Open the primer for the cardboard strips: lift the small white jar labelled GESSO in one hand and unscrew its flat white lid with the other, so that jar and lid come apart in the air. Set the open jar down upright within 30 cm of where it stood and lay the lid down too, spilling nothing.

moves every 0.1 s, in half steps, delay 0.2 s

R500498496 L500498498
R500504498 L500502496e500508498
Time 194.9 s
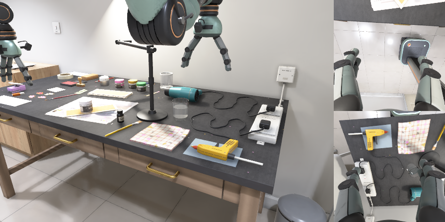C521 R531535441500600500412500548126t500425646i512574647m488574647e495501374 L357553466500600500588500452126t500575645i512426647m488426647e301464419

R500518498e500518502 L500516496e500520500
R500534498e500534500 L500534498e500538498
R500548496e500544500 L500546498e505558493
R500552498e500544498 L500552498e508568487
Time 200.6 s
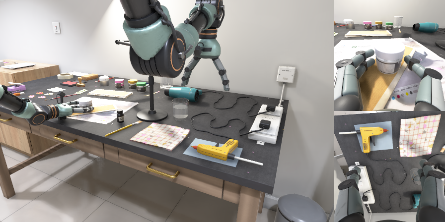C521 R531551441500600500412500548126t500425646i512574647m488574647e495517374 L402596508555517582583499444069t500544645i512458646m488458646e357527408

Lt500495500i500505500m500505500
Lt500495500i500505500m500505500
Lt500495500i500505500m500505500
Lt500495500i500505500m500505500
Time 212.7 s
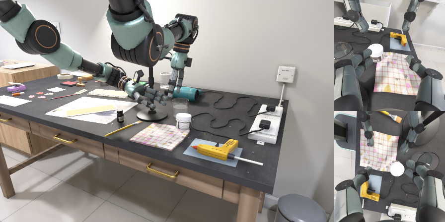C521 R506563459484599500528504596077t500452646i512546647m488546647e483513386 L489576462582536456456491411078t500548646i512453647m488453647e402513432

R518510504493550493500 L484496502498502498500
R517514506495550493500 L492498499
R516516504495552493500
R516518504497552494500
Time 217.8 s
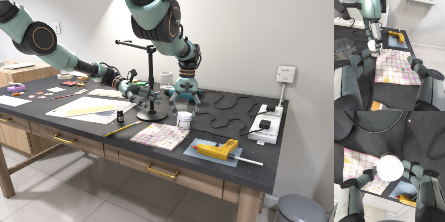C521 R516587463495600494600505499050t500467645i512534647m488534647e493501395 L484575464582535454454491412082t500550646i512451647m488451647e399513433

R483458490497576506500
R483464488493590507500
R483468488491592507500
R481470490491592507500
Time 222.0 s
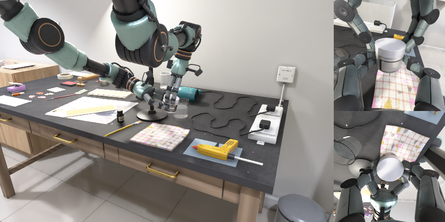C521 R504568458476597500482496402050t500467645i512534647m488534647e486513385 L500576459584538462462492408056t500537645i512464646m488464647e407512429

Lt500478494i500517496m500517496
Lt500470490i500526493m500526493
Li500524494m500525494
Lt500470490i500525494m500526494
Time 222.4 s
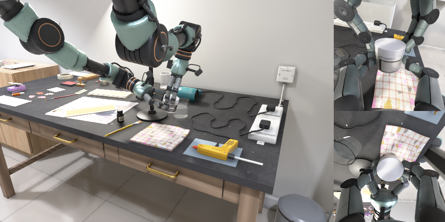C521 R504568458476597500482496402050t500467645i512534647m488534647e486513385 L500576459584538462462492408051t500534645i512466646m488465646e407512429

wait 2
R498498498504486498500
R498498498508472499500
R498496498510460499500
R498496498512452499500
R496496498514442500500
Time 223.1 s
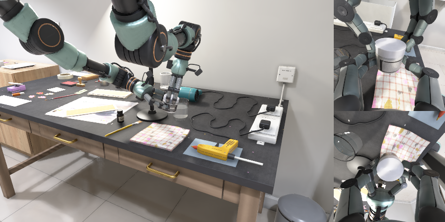C521 R504568458477597501494499400050t500467645i512534647m488533647e485513385 L500576459585538463463492407051t500534645i512466646m488466646e407512428

R496496500518430500500
R496496500522414501500 Li500522495m500523495
R494494499526398501500t500530490i500473492 L499496492
R492494501528390503500
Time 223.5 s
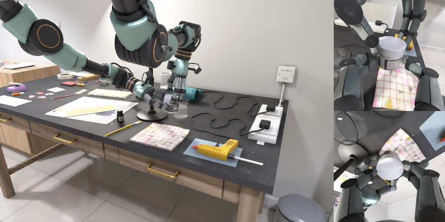C521 R505568458477597500537509407049t500467645i512534647m488533647e485513385 L500576459585539464464493407048t500533645i512468645m488468646e406513428

R488492503530386504500
R483490504532384504500t500526491i500469492m500471491 Lt500482494i500514498m500512497
R481490504532382506500t500526489i500470494m500472493 Lt500486496i500513498m500511498
R479492504529382508500 Lt500493499i500508500m500503501
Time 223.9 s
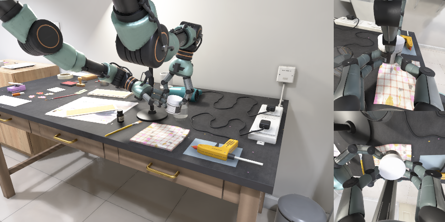C521 R506568457479598499590519461049t500472645i512539646m488537647e486513384 L499576460585539463463493407025t500520642i512476644m488479644e406513428

R479492506529382508500 Lt500498501i500503501m500496503
R479492506531380508500 Lt500504502i500497503m500492503
R479494506529384508500 Lt500502502i500498504m500496502
R479496506529384508500
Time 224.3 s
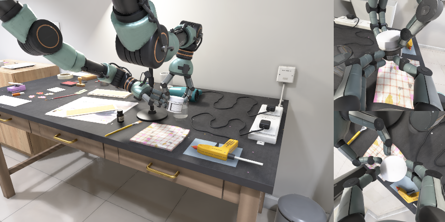C521 R506568457479598499588519544049t500474644i512541647m488540646e486513384 L498577460585539463463492407017t500517642i512482642m488484644e405513428

R479498504529382508500 Lt500499501i500495506
R479500504528388505500 Lt500498500m500502500
R482502502517426506500 Lt500496499i500491506m500504499
R482504500 Lt500495499i500491507m500505499
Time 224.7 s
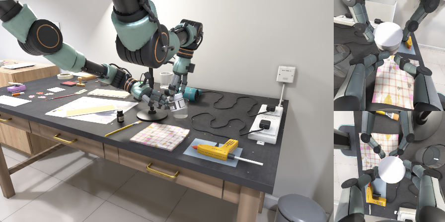C521 R506567457478598500527506596050t500470644i512537648m488537645e486513384 L498578459584539463463492408014t500518644i512494638m488481645e405513428

R482504498501494506500 Lt500494499i500491507m500505499
Lt500495499m500504499
Lt500496499i500490507m500504499
R498496498500500500500 L498496498500500500500t500497499i500490507
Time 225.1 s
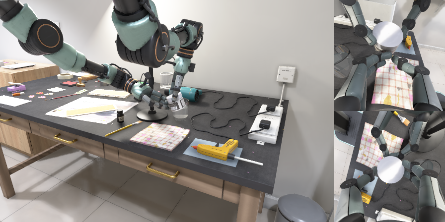C521 R506567457478598500504501600050t500468644i512535648m488535645e486513384 L498578459584539462462492408003t500512643i512498638m488486644e406513429

Lt500497499m500503500
R496498500 Lt500494498i500495505m500506499
Lt500494498i500499502m500506499
Lt500494498i500500502m500506499
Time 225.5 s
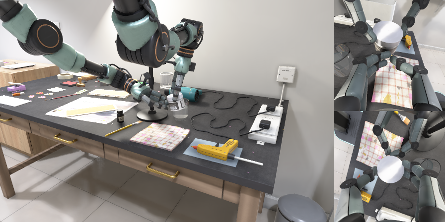C521 R507566457479598500504501600049t500468644i512535648m488535646e486513384 L498578459584539462462491408000t500509641i512495641m488489644e405513429

Lt500494498i500501501m500505499
Lt500498500i500499502m500501500
Lt500504503i500495504m500497502
Lt500506504i500493505m500495503
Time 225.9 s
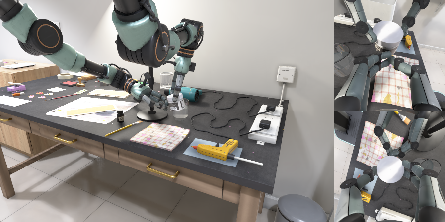C521 R507566457479598500504501600049t500468644i512535648m488534646e487513385 L498578459584539462462491408000t500504641i512496641m488495643e405513429

Lm500496502
Lt500493497i500501501m500505498
Lt500482490i500508497m500514493
Lt500482490i500509497m500514494
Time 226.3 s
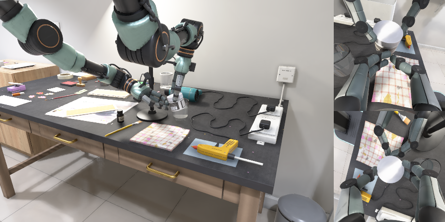C521 R507566457479598500504501600049t500468644i512535648m488534646e487513385 L497578459584539462462491408000t500510644i512496642m488491645e405513429

L503494494t500488494i500507499m500509497
R494498499 Lt500493497i500503500m500504499
R502500496 Lt500504501i500493503m500494502
R513500492502502502500 Lt500525504i500473505m500475504
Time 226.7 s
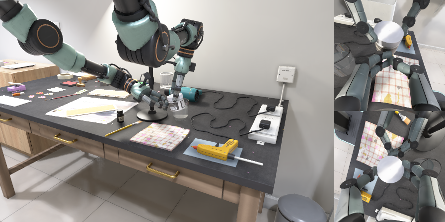C521 R507567457479598499504501600049t500468644i512535648m488534646e487513385 L497578459584539462463492408000t500503642i512498642m488497643e405513429

R526504483503510504500 Lt500536504i500458505m500460503
R537508478505522507500 Lt500537502i500460503
R543512477507532509500 Lt500525500i500473500m500477500
R541514477509538511500 Lt500512499i500489499m500489499
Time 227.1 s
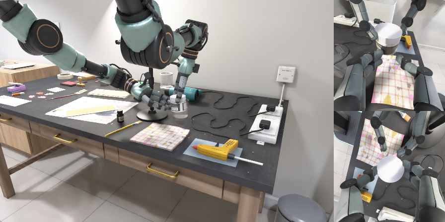C521 R511567455477597502508500600049t500468644i512535648m488534646e489514383 L498578459584539462462492408042t500530646i512470648m488470648e406513429

R539520478510542513500 L500494498i500497499m500495499
R537526480510542513500 L504492497
R532528482510540513500i500475493m500475494 L507490495
R530532481510542513500 L509490495
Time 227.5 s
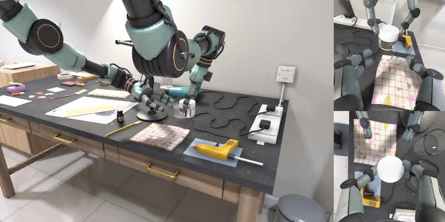C521 R519572451471595515535496594049t500468644i512535648m488534646e496517374 L498577459584539462462492408076t500547645i512454647m488454647e406513429

R526534485511542511500 L506490497500500498500
R522536487511538511500 L504492497
R518538488509530509500 L500494498
R513540492505518505500
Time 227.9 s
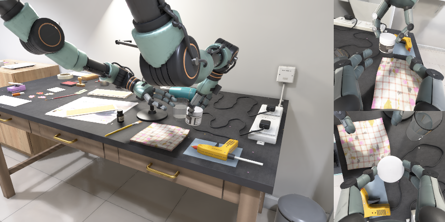C521 R526579449470590531561494579049t500468644i512535647m488534646e501520364 L501576458584538462462492408076t500547645i512454646m488454646e407512428

R504534497502508502500
R500526498
R498512500
hold
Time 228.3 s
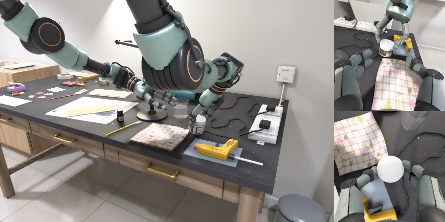C521 R528587448470588537570494571049t500468644i512535647m488534646e503521360 L501576458584538462462492408076t500547645i512454646m488454646e407512429

hold
R496496498500500498500
R496496498493500493500
R498496500486500486500
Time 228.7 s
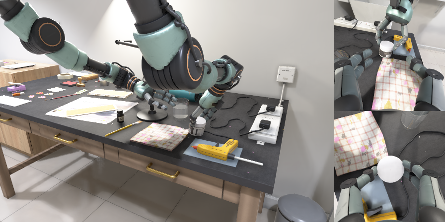C521 R528588448470588537570494571049t500468644i512535647m488534646e503521361 L501576458584538462462492408076t500547645i512454646m488454646e407512429

R498496502484500484500
R498498502484500484500
R496500500489500489500
R498502498
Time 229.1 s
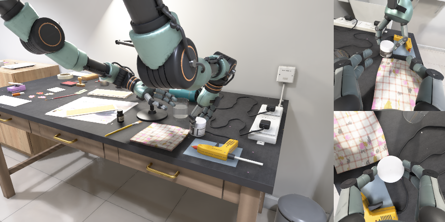C521 R528588448478593529570494571049t500468644i512535647m488534646e500521363 L501576458584538462462492408076t500547645i512454646m488454646e407512429

R498504498
R498504498
R498504500500500500500
R498504498
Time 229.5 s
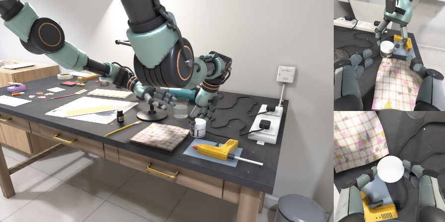C521 R528589448482595525570494572049t500468644i512535647m488534646e498521365 L501576458584538462462492408076t500547645i512454646m488454646e407512429

R498496498
hold
hold
hold
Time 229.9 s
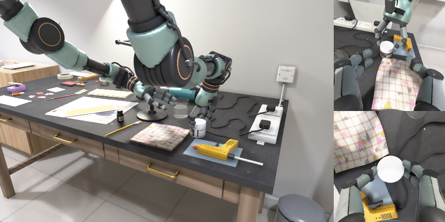C521 R528589448482595525570495572049t500468644i512535647m488534646e498521365 L501576458584538462462492408076t500547645i512454646m488454646e407512429

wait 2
Rt500523494i500481496m500480496
R498498500t500508499i500493499m500493499
Rt500499500i500501500m500501500
Rt500498500i500502500m500502500
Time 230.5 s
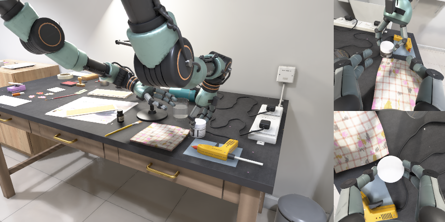C521 R528590448481595525570495572050t500468644i512535647m488534646e498521365 L501576458584538462462492408076t500547645i512454646m488454646e407512429

Rt500498500i500503500m500503500
Rt500497500i500504500m500504500
R498498498t500490500i500508499m500509500
Ri500506499m500506500
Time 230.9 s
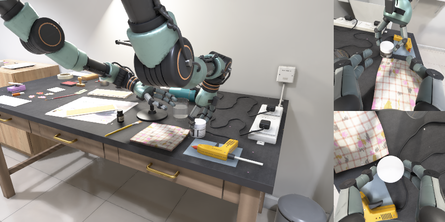C521 R528590448481595525570495572056t500465645i512538648m488537646e498521365 L501576458584538462462492408076t500547645i512454646m488454646e407512429

Rt500494500i500503499m500503500
hold
R498498498498500498500t500500501
R498494500491500493500
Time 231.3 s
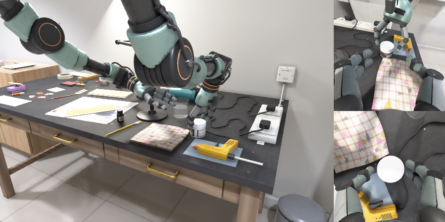C521 R528590448481595525570495572070t500456645i512543647m488543646e498521365 L501576458584538462462492408076t500547645i512454646m488454646e407512429

R496492502483500488500
R496492503476500483500
R496496503474500481500
R498496504474500479500
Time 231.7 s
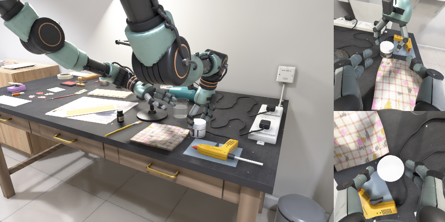C521 R528589447487598518569496572070t500456646i512543646m488543646e497520368 L501576458584538462462492408076t500547645i512454646m488454646e407512429

R498500502478500481500
R496498502487500490500
hold
R500498498
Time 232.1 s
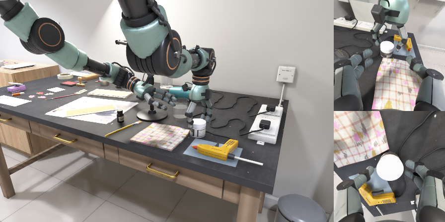C521 R528589448500600501569499572070t500456646i512543646m488543646e493517377 L501576459584538462462492408076t500547645i512454646m488454646e407512429

hold
Rt500504500i500496500m500496500
Rt500505500i500495500m500495500
Ri500495500m500495500
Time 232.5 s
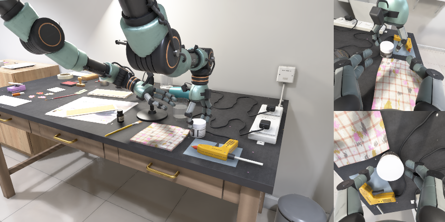C521 R528589448500600500569500572070t500456646i512543646m488543646e493516378 L501576458584538462462492408076t500547645i512454646m488454646e407512428

Rt500505500i500495500m500495500
Rt500505500i500495500m500495500
Rt500505500i500495500m500495500
Rt500505500i500495500m500495500
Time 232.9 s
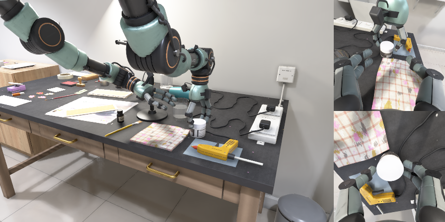C521 R528589448500600500569500572058t500462646i512537646m488537647e493516378 L501576458584538462462492408076t500547645i512454646m488454646e407512428

Rt500501500i500501500m500495500
Rt500511498i500492499m500492499
Rt500523493i500483496m500484496
R498496498t500532489i500475494m500477494
R498486498m500477494
R498472498t500531489i500475494m500475494
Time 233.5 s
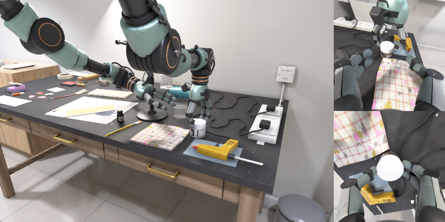C521 R528589448500600500569500572050t500467645i512534646m488534646e493516378 L501576458584538462462492408076t500547645i512454646m488454646e407512428

R492460501499506506500m500475493
R483452504500512514500
R477450507501520524500
R469456508500526530500
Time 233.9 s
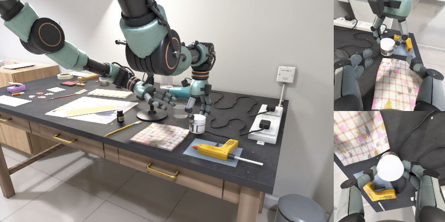C521 R527584448497600500571502570049t500467645i512534646m488534646e492517377 L501576458584538462462492408076t500547645i512454646m488454646e407512428

R462464512500528534500
R456468513500526534500
R452468514500524530500
R446468518501522526500
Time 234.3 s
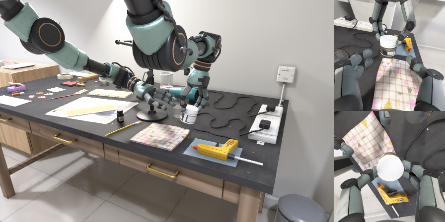C521 R520576451476597503580518557049t500467645i512534646m488534646e496515378 L501576458584538462462492408076t500547645i512454646m488454646e407512429

R439468523502514516500
R434466526
R434468528
R438470527
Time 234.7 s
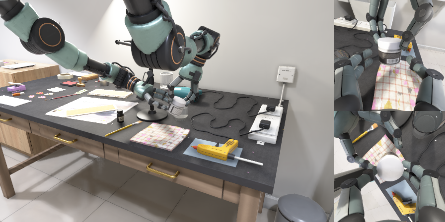C521 R509569455462592508583530546049t500467645i512534646m488534646e495514379 L501576458584538462462492408076t500547645i512454646m488454646e407512428

R451476518
R464482514
R473488509
R479488508
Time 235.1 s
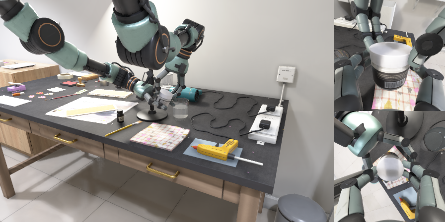C521 R497564460462592508583530546049t500467645i512534646m488534646e487514383 L501576459584538462462492408076t500547645i512454646m488454646e407512428

R488492503
hold
hold
hold
